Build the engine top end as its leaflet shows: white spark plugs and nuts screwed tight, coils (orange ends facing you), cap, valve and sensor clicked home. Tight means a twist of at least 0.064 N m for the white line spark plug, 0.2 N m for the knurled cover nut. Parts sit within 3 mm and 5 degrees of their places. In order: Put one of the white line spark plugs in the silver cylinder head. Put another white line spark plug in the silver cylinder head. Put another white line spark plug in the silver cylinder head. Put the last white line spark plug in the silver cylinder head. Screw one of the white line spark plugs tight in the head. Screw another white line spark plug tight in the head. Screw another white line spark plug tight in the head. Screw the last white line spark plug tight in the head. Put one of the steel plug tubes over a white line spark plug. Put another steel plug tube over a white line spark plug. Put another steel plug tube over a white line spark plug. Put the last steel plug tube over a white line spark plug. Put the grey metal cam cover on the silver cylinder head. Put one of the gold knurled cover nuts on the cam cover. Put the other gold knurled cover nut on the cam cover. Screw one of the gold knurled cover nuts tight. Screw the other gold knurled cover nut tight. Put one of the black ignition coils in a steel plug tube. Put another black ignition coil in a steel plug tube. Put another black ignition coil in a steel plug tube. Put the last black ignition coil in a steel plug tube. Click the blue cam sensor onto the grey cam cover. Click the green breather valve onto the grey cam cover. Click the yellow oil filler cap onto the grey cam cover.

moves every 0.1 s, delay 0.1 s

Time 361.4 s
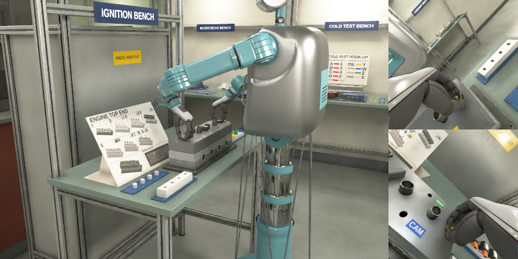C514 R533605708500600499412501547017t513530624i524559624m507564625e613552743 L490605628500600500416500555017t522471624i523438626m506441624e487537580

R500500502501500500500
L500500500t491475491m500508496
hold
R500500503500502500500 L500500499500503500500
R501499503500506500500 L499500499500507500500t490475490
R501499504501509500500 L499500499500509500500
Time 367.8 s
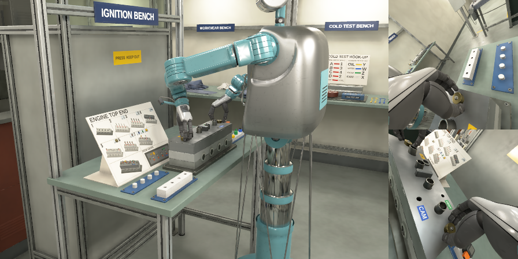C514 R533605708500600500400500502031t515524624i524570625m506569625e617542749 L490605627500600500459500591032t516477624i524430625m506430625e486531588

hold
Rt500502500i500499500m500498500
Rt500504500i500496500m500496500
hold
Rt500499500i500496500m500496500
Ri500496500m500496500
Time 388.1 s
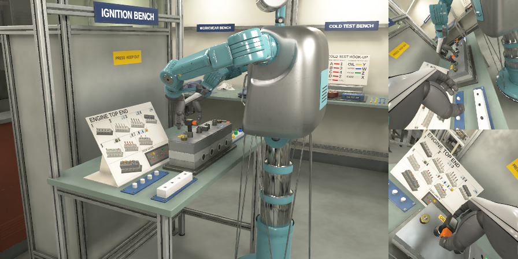C514 R498591639503600500412502547033t516514625i516580626m506545563e546539695 L487577568500600500503500400032t516477624i524430625m506430625e537507502

R501514500501500502500e507516497
R501512500e506513497
R501510500e506511497
R500506500e504507498
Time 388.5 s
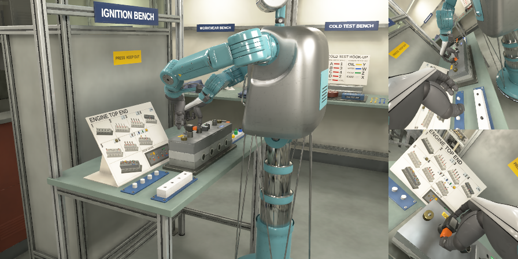C514 R498597639501600502412500547033t516514625i516579626m506545563e549547694 L487577568500600500503500400032t516477624i524430625m506430625e537507502

hold
R499504500
hold
hold
R499500500
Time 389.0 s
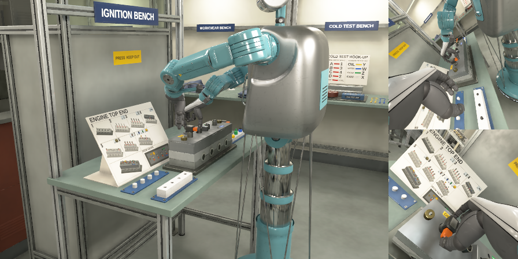C514 R498597639500600501412499547033t515514625i515579626m506545563e550548694 L487576568500600500503500400032t516477624i524430625m506430625e537507502

R499497500
R499497500
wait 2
Rt500509499i500492499
Rt499500500i500499500
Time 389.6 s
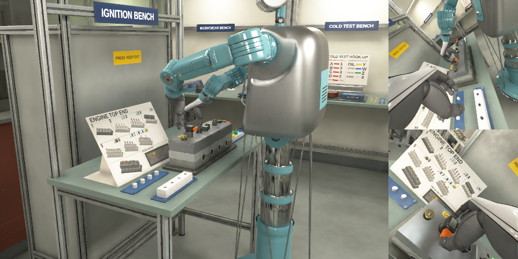C514 R498597639501600502412500547033t516513625i516579626m506545563e550548694 L487576568500600500503500400032t516477624i524430625m506430625e537507502

Rt500499500i500501500
Rt500499500i500502500
Rt500499500i500503500
Rt500498500i500503500
Rt500495500i500506500m500499504
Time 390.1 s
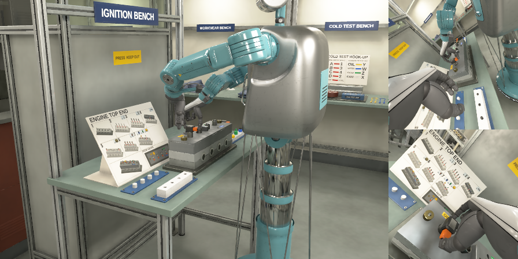C514 R498596639500600501412499547037t515511625i515581626m506545563e550548694 L487576568500600500503500400032t516477624i524430625m506430625e537507502

Rm500499507
Rt500497500i500503500m500498507
Rm500500506
R500494500m500500505
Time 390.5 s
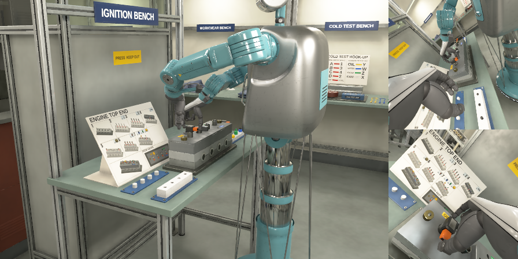C514 R498596639500600502412499547044t515506625i515587626m506543569e550548694 L487577568500600500503500400032t516477624i524430625m506430625e537507502

R500482501t500501500
R502477508
R506480520
R510490534
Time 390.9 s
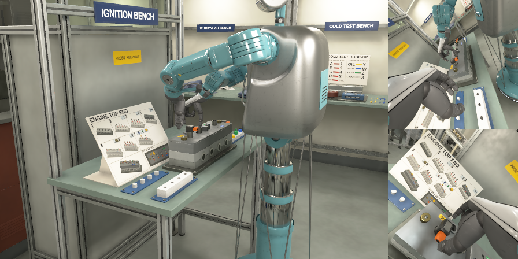C514 R498590640500600501412499547043t515507625i515587626m506543574e549546695 L487577568500600500503500400032t516477624i524430625m506430625e537507502

R514501546e515499544
R516508552e522500549
R516509554e528500549
R516508554e532498547
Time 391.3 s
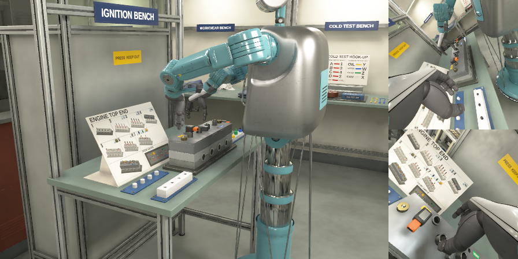C514 R504589658500600501412499547043t515507625i515587626m506543574e556545713 L487577568500600500503500400032t516477624i524430625m506430625e537507502

R516507554e534495545
R516506554e538493543
R516506555499501500500e541491540
R517506555e543489535
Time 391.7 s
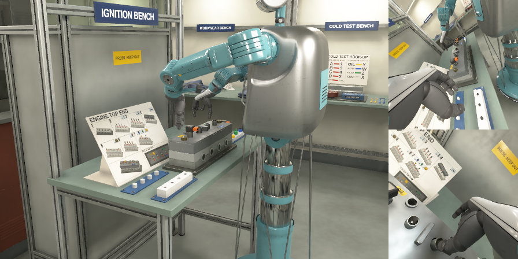C514 R511592681500600501412499547043t515507625i515587626m506543574e571543732 L487577568500600500503500400032t516477624i524430625m506430625e537507502

R517506554e545487532
R516506554e545486527
R516507554e545485523
R516506555
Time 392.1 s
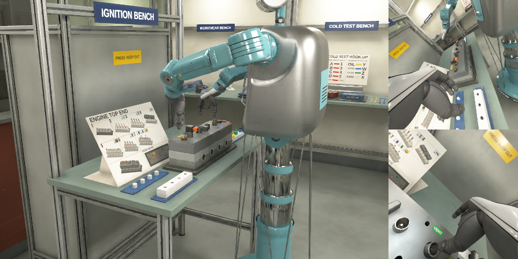C514 R518595705500600500412500548043t515507625i515587626m506543574e590538746 L487577568500600500503500400032t516477624i524430625m506430625e537507502

R516506555
R516506555
R516506554
R517506554
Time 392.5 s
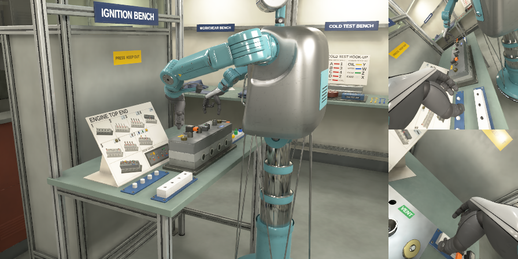C514 R525598728500600500412500548043t515507625i515587626m506543574e609532753 L487577568500600500503500400032t516477624i524430625m506430625e537507502

R517507554
R515515548499500500500e518490501
R511527538
R507533524
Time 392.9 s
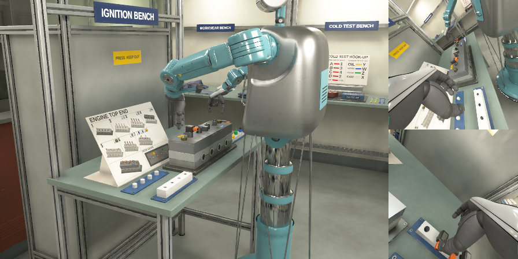C514 R532602750500600500412500548043t515507625i515587626m506543574e621527754 L487576568500600500503500400032t516477624i524430625m506430625e537507502

R504532511
R501522503
R500510500
hold
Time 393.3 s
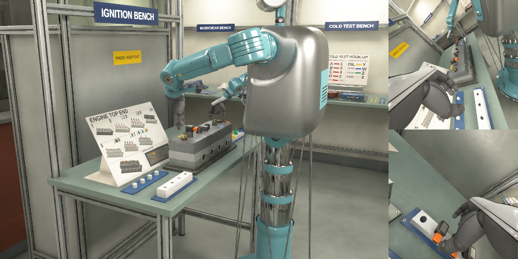C514 R534614757500600499412500548043t515507625i515587626m506543574e620530753 L487577568500600500503500400032t516477624i524430625m506430625e537507502

hold
R500511500
R500522500
R500524500
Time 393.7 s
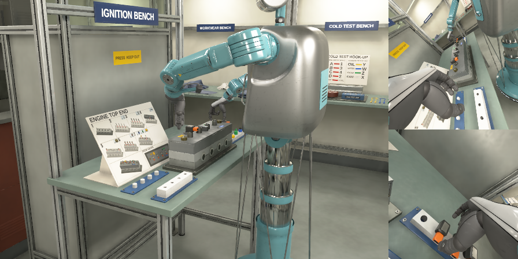C514 R534616757500600500412500548043t515507625i515587626m506543574e619531753 L487577568500600500503500400032t516477624i524430625m506430625e537507502

R499520500
R500512500
hold
hold
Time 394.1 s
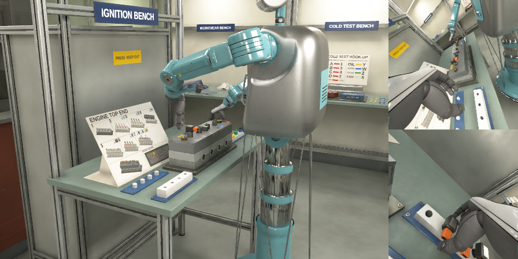C514 R534625757500600499412500548043t515507625i515587626m506543574e616536751 L487577568500600500503500400032t516477624i524430625m506430625e537507502

hold
Rt500503500i500497500
hold
Ri500496500
Rt500503500i500496500
Ri500496500
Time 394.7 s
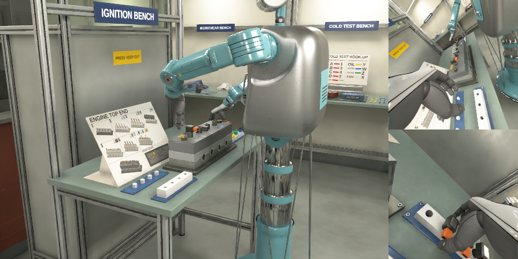C514 R534625757500600500412500548039t515509625i515584626m506543574e617536751 L487577568500600500503500400032t516477624i524430625m506430625e537507502

Rt500503500i500496500
Rt500503500i500495500
Rt500499500i500500499
Rt500505499i500495499
Rt501511499i501489499m500500497
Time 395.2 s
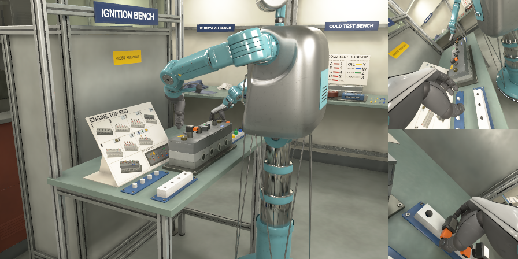C514 R534625757500600500412500548036t515511625i515580625m506543574e617536751 L487577568500600500503500400032t516477624i524430625m506430625e537507502

Rt501516498i501484498
Rm500500497
R500499500t501517498i502483497m500500497
R500498500m500500497
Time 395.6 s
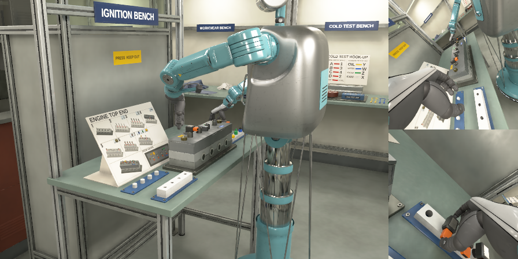C514 R534625757500600500412500548033t515513624i515579625m506543571e616536751 L487577568500600500503500400032t516477624i524430625m506430625e537507502

R500493500m500500497
R500485500m500500497
R500479500
R500477500m500500497
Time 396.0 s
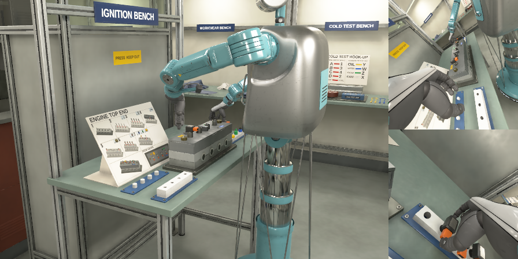C514 R534620757500600500412500548033t515513624i516578625m506543567e617535752 L487577568500600500503500400032t516477624i524430625m506430625e537507502

R499477498500500499500
R498476496e502487504
R496472490500500499500m500501498e500486504
R493466481499500497500
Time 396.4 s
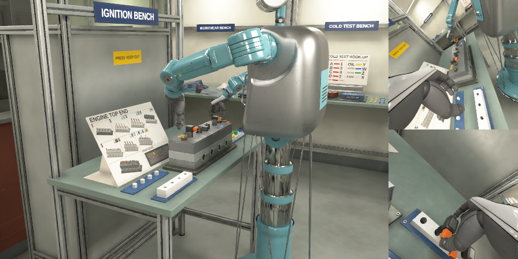C514 R534610756501600500412501548033t515513624i516578625m506543564e620530753 L487577568500600500503500400032t516477624i524430625m506430625e537507502

R491461473498500496500
R489459468497500496500
R488462464497500495500
R486467460497500495500
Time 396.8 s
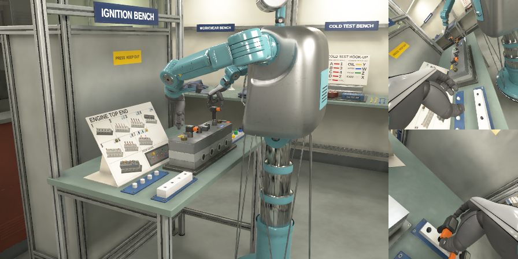C514 R530594744506600497413507548034t515513624i516578625m506544563e617525755 L487577568500600500503500400032t516477624i524430625m506430625e537507502

R485475455498500495500
R484483451498500495500e461501496
R483490449497500495500e455502492
R483494449497500496500
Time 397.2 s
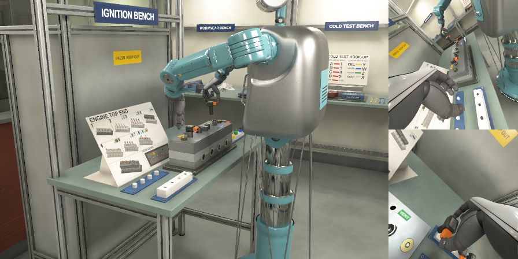C514 R524584724513599493413514548034t515513624i516578625m506544563e604524754 L487576568500600500503500400032t516477624i524430625m506430625e537507502

R483497449498500496500
R483497449498500496500
R483497448498499496500
R483498448497499496500e455504473
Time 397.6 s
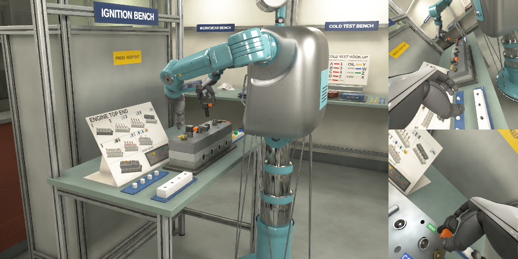C514 R517583702519598490414522547034t515513624i516578625m506544563e584527748 L487577568500600500503500400032t516477624i524430625m506430625e537507502

R483498449497500496500e457502470
R484498449498500496500e459502467
R484497448498500496500e462503464
R483497448498500496500e465502461
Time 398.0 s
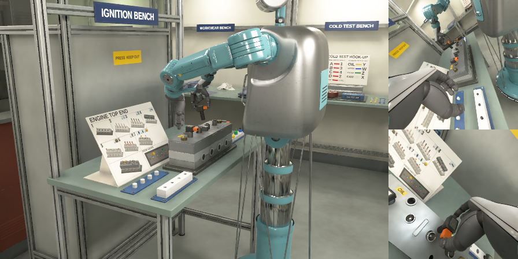C514 R510582680525596487416529546034t515513624i516578625m506544563e566529735 L487577568500600500503500400032t516477624i524430625m506430625e537507502

R485496454498500497500e471501463
R488495464498500498500e479499471
R493496477498500499500
R497497490
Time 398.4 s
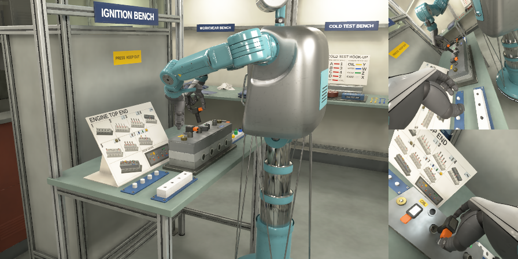C514 R504580662530594484417534545034t515513624i516578625m506544563e553529720 L487577568500600500503500400032t516477624i524430625m506430625e537507502

hold
R500500501500500500500
hold
R500503500500500499500
R500508500501499498500
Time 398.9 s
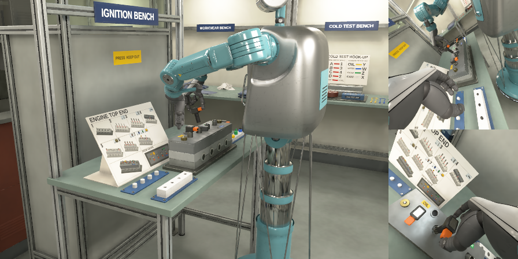C514 R503580660530594484417534545034t515513624i516578625m506544563e552529718 L487577568500600500503500400032t516477624i524430625m506430625e537507502

R500511499502499498500
R500511499
R500509500
R500507500
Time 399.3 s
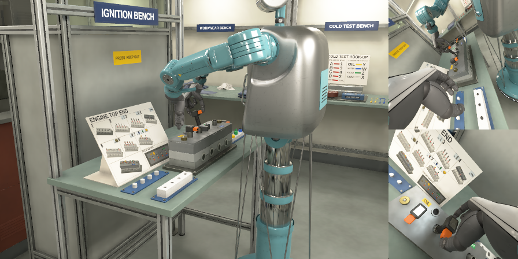C514 R504584660532594486418535545034t515513624i516578625m506544563e551531716 L487577568500600500503500400032t516477624i524430625m506430625e537507502

R499504501
R496501502
R497500502501500503500
R503500498503500507500
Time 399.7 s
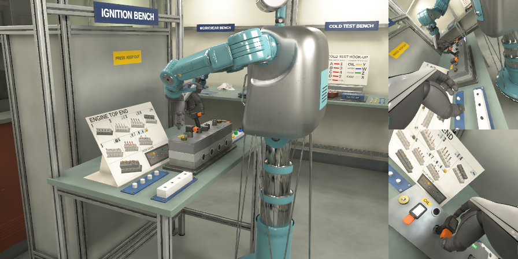C514 R503586661532593486418535545034t515513624i516578625m506544563e551532716 L487577568500600500503500400032t516477624i524430625m506430625e537507502

R508501496506500511500
R510502495507500512500
R510501494506500512500
R510501494506500512500
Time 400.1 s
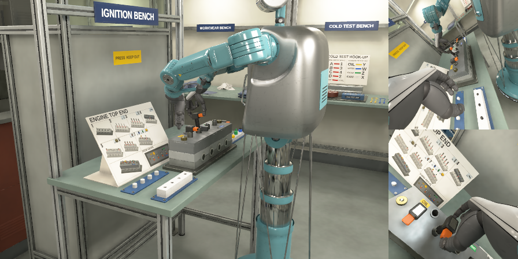C514 R505587660519598493414520547034t515513624i516578625m506544563e552533716 L487577568500600500503500400032t516477624i524430625m506430625e537507502

R508501496505500510500t502517498i500484498m500501500
R504500498503500505500
hold
hold
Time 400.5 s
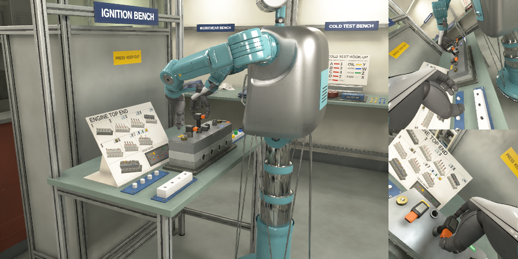C514 R507587658506600499412505548034t516513624i515578625m506545563e552534716 L487577568500600500503500400032t516477624i524430625m506430625e537507502

hold
hold
R500506500e500500500
R501513499501500501500e500503498
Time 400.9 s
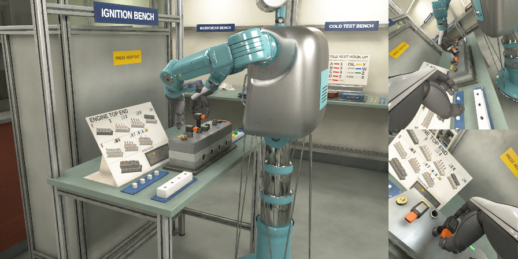C514 R507588658506600499412505548034t516513624i514578625m506545563e552534715 L487577568500600500503500400032t516477624i524430625m506430625e537507502

R502516499501500502500e501506497
R502516499501500502500
R501515500501500502500
R501513500501500502500t500517498
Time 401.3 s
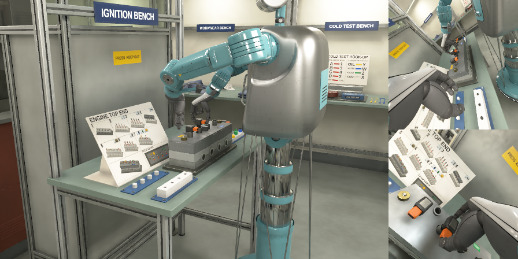C514 R508595658504600501412503548034t516513624i514578625m506545563e552536714 L487577568500600500503500400032t516477624i524430625m506430625e537507502

R501510500
R500508500
hold
hold
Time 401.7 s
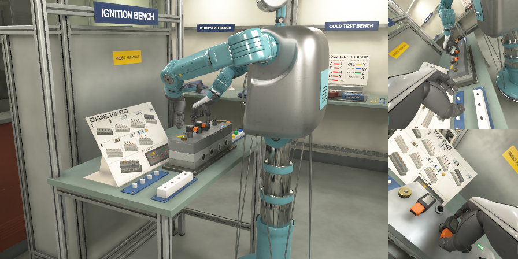C514 R508598658502600502412501548034t516513624i514578625m506545563e553538714 L487576568500600500503500400032t516477624i524430625m506430625e537507502

Rt499517498i503484498
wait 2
R500501501
R500498501
hold
R499499500
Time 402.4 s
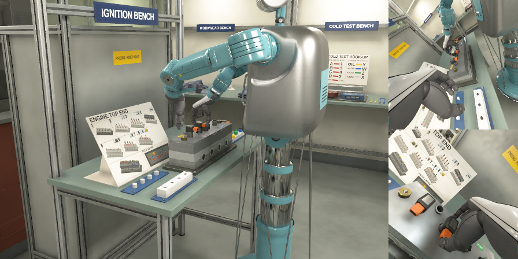C514 R508597658503600501412502548034t516512624i515578626m506545563e553538714 L487577568500600500503500400032t516477624i524430625m506430625e537507502

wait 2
Rt498513498i501488498
Rt499504500i500496500
Rt500499500i500501500
Rt500499500i500502500
